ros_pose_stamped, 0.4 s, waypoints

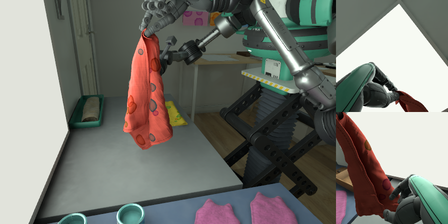R 500 89 884, -10 76 -64, 96 25 14, 13, tips 15 27 124, 15 66 125, 7 44 74, -10 40 66, -22 39 60. L 513 171 1084, 66 -5 -75, -74 4 -67, 0, tips 15 -38 126, 17 -52 126, 6 -44 67, -10 -42 59, -21 -40 53. Base. Camera 578 635 1089, -22 -89 -39, -97 23 2
right_pose: {position: {x: 0.5005, y: 0.0894, z: 0.8840}, orientation: {x: -0.532, y: -0.734, z: -0.305, w: 0.292}}
right_gripper: {position: 0.0126}
right_thumb: {thumb_x: 0.0151, thumb_y: 0.0272, thumb_z: 0.1243}
right_index: {index_x: 0.0150, index_y: 0.0660, index_z: 0.1254}
right_middle: {middle_x: 0.0065, middle_y: 0.0436, middle_z: 0.0743}
right_ring: {ring_x: -0.0100, ring_y: 0.0403, ring_z: 0.0661}
right_little: {little_x: -0.0215, little_y: 0.0391, little_z: 0.0598}
left_pose: {position: {x: 0.5131, y: 0.1712, z: 1.0844}, orientation: {x: -0.641, y: 0.680, z: -0.262, w: 0.242}}
left_gripper: {position: 0.0000}
left_thumb: {thumb_x: 0.0152, thumb_y: -0.0384, thumb_z: 0.1257}
left_index: {index_x: 0.0171, index_y: -0.0521, index_z: 0.1259}
left_middle: {middle_x: 0.0063, middle_y: -0.0441, middle_z: 0.0668}
left_ring: {ring_x: -0.0101, ring_y: -0.0421, ring_z: 0.0589}
left_little: {little_x: -0.0214, little_y: -0.0404, little_z: 0.0534}
base: {forward: 0.0000, left: 0.0000, turn_left: 0.000}

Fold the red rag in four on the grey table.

right_pose: {position: {x: 0.4988, y: 0.0954, z: 0.8778}, orientation: {x: -0.532, y: -0.734, z: -0.305, w: 0.292}}
right_gripper: {position: 0.0123}
right_thumb: {thumb_x: 0.0148, thumb_y: 0.0272, thumb_z: 0.1244}
right_index: {index_x: 0.0148, index_y: 0.0661, index_z: 0.1255}
right_middle: {middle_x: 0.0065, middle_y: 0.0430, middle_z: 0.0745}
right_ring: {ring_x: -0.0102, ring_y: 0.0409, ring_z: 0.0660}
right_little: {little_x: -0.0210, little_y: 0.0390, little_z: 0.0592}
left_pose: {position: {x: 0.5131, y: 0.1712, z: 1.0845}, orientation: {x: -0.638, y: 0.685, z: -0.258, w: 0.239}}
left_gripper: {position: 0.0001}
left_thumb: {thumb_x: 0.0158, thumb_y: -0.0499, thumb_z: 0.1221}
left_index: {index_x: 0.0175, index_y: -0.0427, index_z: 0.1234}
left_middle: {middle_x: 0.0063, middle_y: -0.0436, middle_z: 0.0666}
left_ring: {ring_x: -0.0106, ring_y: -0.0421, ring_z: 0.0581}
left_little: {little_x: -0.0217, little_y: -0.0404, little_z: 0.0535}
base: {forward: 0.0005, left: 0.0005, turn_left: 0.000}
